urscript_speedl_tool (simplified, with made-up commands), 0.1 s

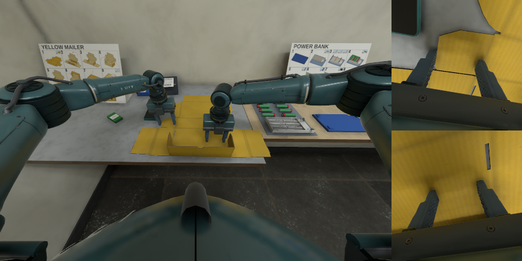R 84 422 362, 1 100 2, 100 0 -4, 60. L -138 422 467, 8 100 0, 100 -8 -3, 61. Base. Head 0 46. Camera 437, 0 72 70, 100 0 0

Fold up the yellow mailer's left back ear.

right: speedl(in_tool([0.000, 0.000, 0.000, 0.00, 0.00, 0.00]), a=5)
right: rq_move(115)
left: speedl(in_tool([-0.001, 0.007, -0.040, 0.00, 0.00, 0.00]), a=5)
left: rq_move(116)
set_base([0.000, 0.000, 0.00])
set_head([0.00, 0.00])
